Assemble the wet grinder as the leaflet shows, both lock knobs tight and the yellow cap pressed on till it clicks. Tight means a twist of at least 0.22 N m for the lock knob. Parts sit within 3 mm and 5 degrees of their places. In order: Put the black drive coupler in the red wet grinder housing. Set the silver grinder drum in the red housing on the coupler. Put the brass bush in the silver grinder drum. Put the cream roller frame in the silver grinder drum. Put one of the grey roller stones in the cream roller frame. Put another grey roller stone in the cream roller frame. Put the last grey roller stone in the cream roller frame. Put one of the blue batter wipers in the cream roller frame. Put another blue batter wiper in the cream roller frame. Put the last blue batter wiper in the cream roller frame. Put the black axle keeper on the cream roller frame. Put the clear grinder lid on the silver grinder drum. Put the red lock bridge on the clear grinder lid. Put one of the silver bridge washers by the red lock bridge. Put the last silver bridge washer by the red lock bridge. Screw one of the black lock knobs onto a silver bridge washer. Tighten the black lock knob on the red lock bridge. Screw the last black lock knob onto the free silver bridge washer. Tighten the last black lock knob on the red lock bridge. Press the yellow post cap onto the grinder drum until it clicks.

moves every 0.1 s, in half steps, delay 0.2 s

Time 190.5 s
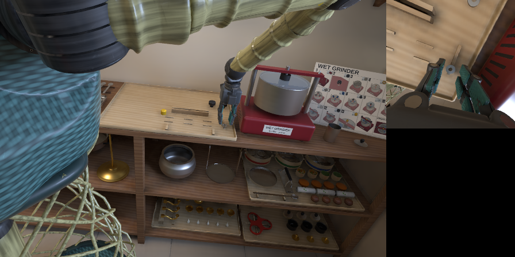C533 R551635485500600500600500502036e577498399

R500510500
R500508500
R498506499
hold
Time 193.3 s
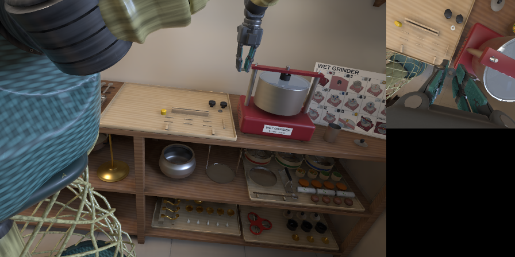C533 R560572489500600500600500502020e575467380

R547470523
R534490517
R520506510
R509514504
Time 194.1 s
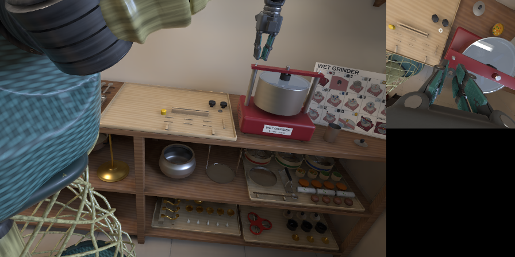C533 R576563496500600500600500502020e575469382

hold
hold
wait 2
R500502513
R500504527501500498500
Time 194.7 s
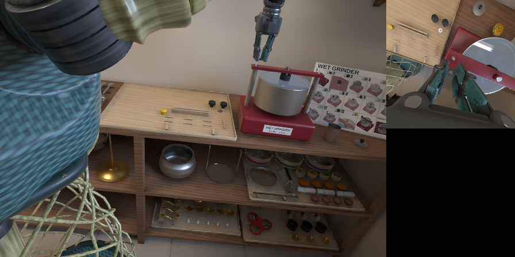C533 R576564496500600500600500502020e575469382

R498512532
R498518526
R499520515
R497518505500498500500
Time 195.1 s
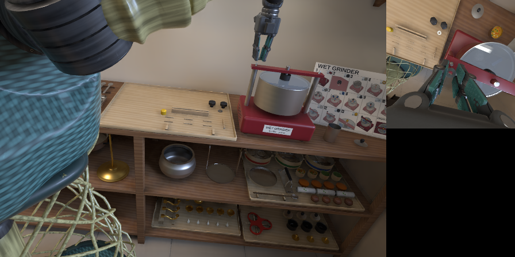C533 R576566501500600500600500502020e574470387

R498510499500492500500
R500504500500486500500
R500502500500480500500
R497502501500474500500
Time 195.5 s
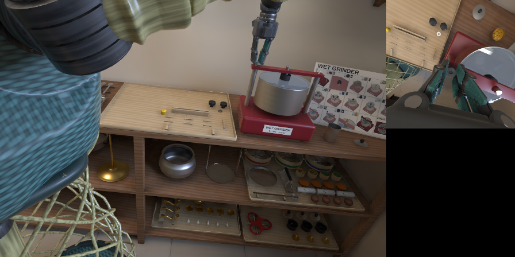C533 R576569502500600500600500504020e574472389

R497504501500470500500
R500504500500472500500
R500504500500476500500
R498502499500480500500
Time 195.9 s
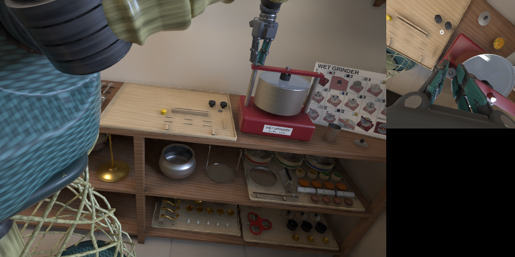C533 R576570503500600500597500523020e575474389

R498502499500486500500
R500502500500492500500
R499506502500496500500
R499508502
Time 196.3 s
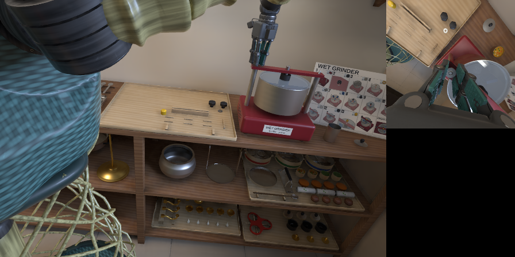C533 R576571502500600500593500537020e575476388

R498508499
R498506499
hold
R498504499500500500500
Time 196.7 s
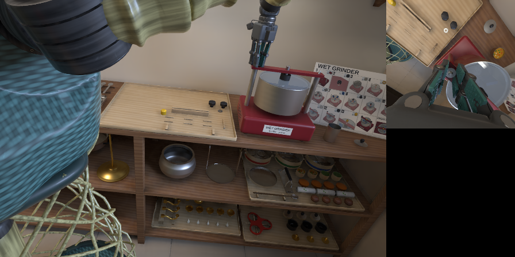C533 R576572503500600500592500539020e576476389

hold
hold
R500504500500500500512
hold
hold
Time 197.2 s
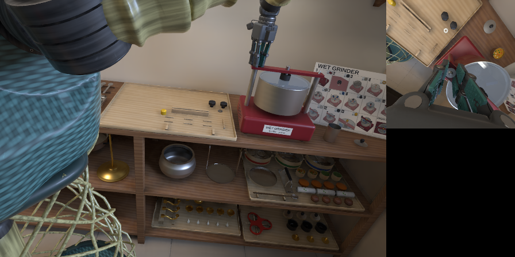C533 R576572502500600500592500539020e576477389

hold
R498498499
R498482499
R490466506500504500500
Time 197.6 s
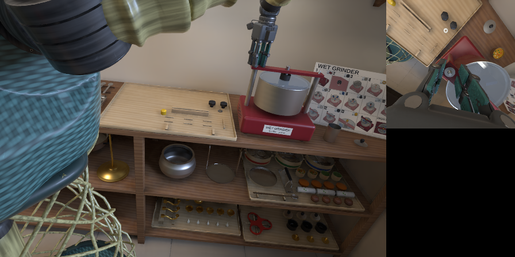C533 R576572502500600500592500539031e576477389

R475454519500510500500
R457462533500518500504
R446478543500528500500
R445508544498534499500
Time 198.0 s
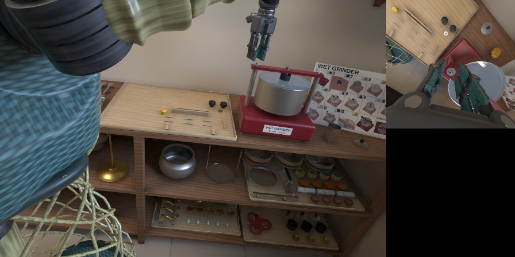C533 R573565505500600500594500534032e574473389

R453540537500536500500
R464570529500536500500
R474588521500534500500
R476598517502532501500
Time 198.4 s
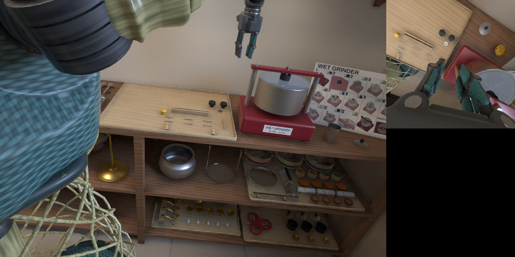C533 R562569514500600500600500509036e569472399

R479600516502532501500
R480598514500532500500
R480598514500530500500
R480600514503530499500
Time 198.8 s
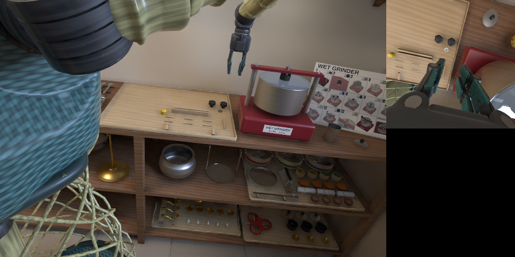C533 R557590518500600500599500484036e567480409

R481600515503530499500
R483596512500528500500
R484592510500524500500
R490580506501516498500
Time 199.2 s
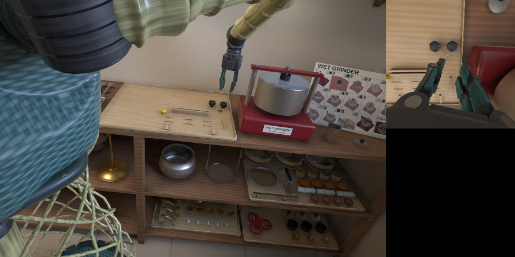C533 R553612521500600500593500462036e564491418

R492566503501508498500
R496548503503504499500
R497536501502502501500
R500524500
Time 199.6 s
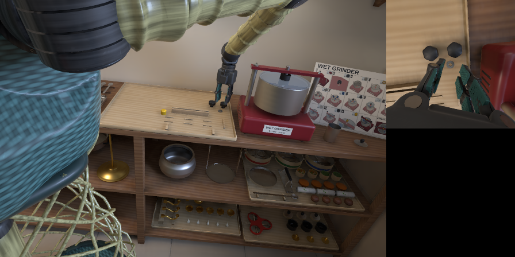C533 R551629523500600499588500452036e561501425

R500516500
R498510499
R498508499
hold
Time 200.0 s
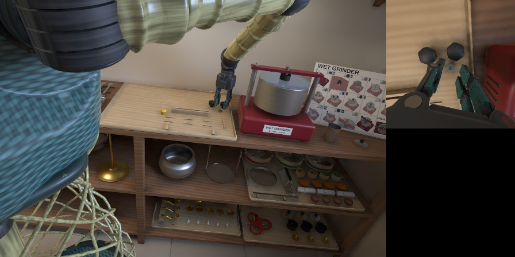C533 R551634523500600500588500452036e561505426

hold
hold
hold
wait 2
R500510500500502500500
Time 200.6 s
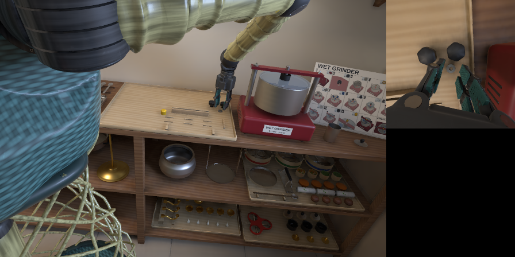C533 R551635523500600500588500452036e561506426

R499522497
R499524497
R500518500
R500514500
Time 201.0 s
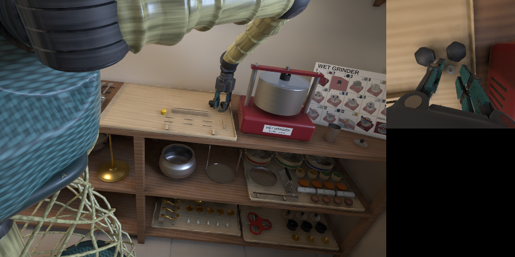C533 R551638522500600500587500451036e561508427

R498512499e494502508
R500508500e494498508
R500504500e497502505
Re499502502
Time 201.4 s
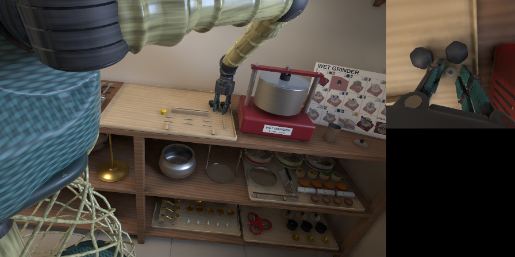C533 R551641522500600500587500451036e560510428

R500504500498500499482
hold
R498504499500500500500
hold
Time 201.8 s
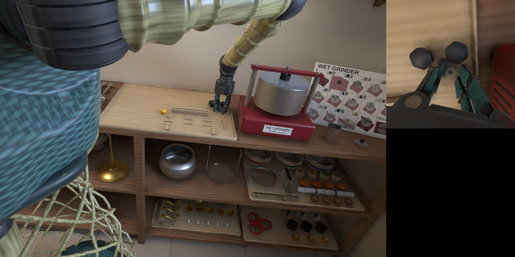C533 R551641523500600500587500451025e559509429

hold
hold
R500488500
R500468500
R500438500
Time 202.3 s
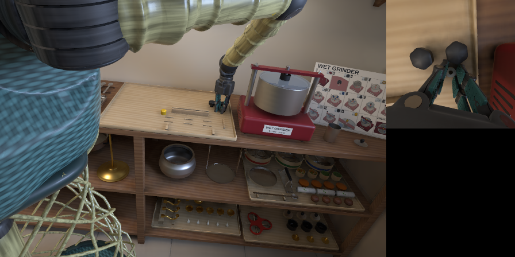C533 R551641523500600500587500451020e559509429

R498414499
R499396502
R500392500
R502392501
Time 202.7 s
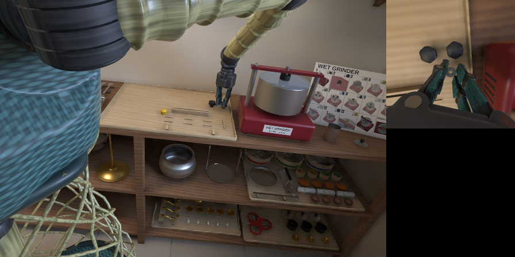C533 R551629522500600500587500451020e561501426

R503392499
R508392497
R514394494
R523398489
